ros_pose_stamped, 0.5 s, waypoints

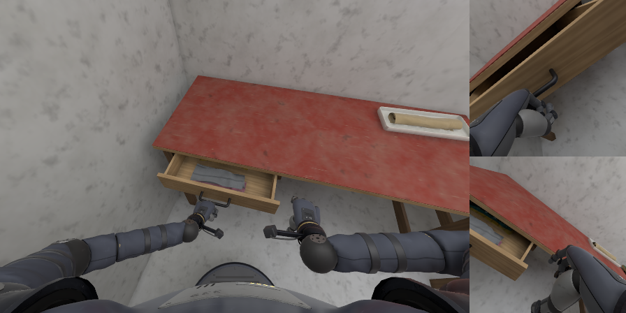R 326 -185 893, 18 1 -98, 95 -25 17, 55, tips 15 -1 125, 15 94 126, 6 44 74, -10 40 66, -22 39 59. L 404 103 663, 10 -7 -99, -96 25 -11, 0, tips 35 -65 102, 21 -42 64, 6 -40 63, -10 -38 59, -22 -38 55. Base. Head 0 54. Camera 120 1 1506, 58 0 -81, 0 -100 0
right_pose: {position: {x: 0.3265, y: -0.1849, z: 0.8928}, orientation: {x: 0.788, y: 0.609, z: 0.074, w: 0.053}}
right_gripper: {position: 0.0548}
right_thumb: {thumb_x: 0.0147, thumb_y: -0.0009, thumb_z: 0.1246}
right_index: {index_x: 0.0147, index_y: 0.0939, index_z: 0.1256}
right_middle: {middle_x: 0.0064, middle_y: 0.0440, middle_z: 0.0743}
right_ring: {ring_x: -0.0099, ring_y: 0.0401, ring_z: 0.0659}
right_little: {little_x: -0.0216, little_y: 0.0389, little_z: 0.0593}
left_pose: {position: {x: 0.4044, y: 0.1031, z: 0.6635}, orientation: {x: -0.611, y: 0.789, z: -0.058, w: 0.016}}
left_gripper: {position: 0.0000}
left_thumb: {thumb_x: 0.0347, thumb_y: -0.0649, thumb_z: 0.1021}
left_index: {index_x: 0.0207, index_y: -0.0415, index_z: 0.0640}
left_middle: {middle_x: 0.0056, middle_y: -0.0403, middle_z: 0.0634}
left_ring: {ring_x: -0.0101, ring_y: -0.0379, ring_z: 0.0585}
left_little: {little_x: -0.0219, little_y: -0.0378, little_z: 0.0548}
base: {forward: 0.0000, left: 0.0000, turn_left: 0.000}
head: {pan: 0.001, tilt: 0.948}

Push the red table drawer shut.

right_pose: {position: {x: 0.3284, y: -0.1850, z: 0.8925}, orientation: {x: 0.788, y: 0.609, z: 0.075, w: 0.048}}
right_thumb: {thumb_x: 0.0148, thumb_y: -0.0012, thumb_z: 0.1245}
right_index: {index_x: 0.0148, index_y: 0.0941, index_z: 0.1256}
right_middle: {middle_x: 0.0063, middle_y: 0.0436, middle_z: 0.0736}
right_ring: {ring_x: -0.0099, ring_y: 0.0401, ring_z: 0.0657}
right_little: {little_x: -0.0212, little_y: 0.0388, little_z: 0.0585}
left_pose: {position: {x: 0.4494, y: 0.0931, z: 0.6635}, orientation: {x: -0.609, y: 0.791, z: -0.056, w: 0.000}}
left_thumb: {thumb_x: 0.0334, thumb_y: -0.0649, thumb_z: 0.1020}
left_index: {index_x: 0.0208, index_y: -0.0415, index_z: 0.0639}
left_middle: {middle_x: 0.0054, middle_y: -0.0416, middle_z: 0.0655}
left_ring: {ring_x: -0.0103, ring_y: -0.0381, ring_z: 0.0584}
left_little: {little_x: -0.0216, little_y: -0.0379, little_z: 0.0548}
base: {forward: 0.0006, left: 0.0000, turn_left: 0.000}
head: {pan: -0.001, tilt: 0.948}
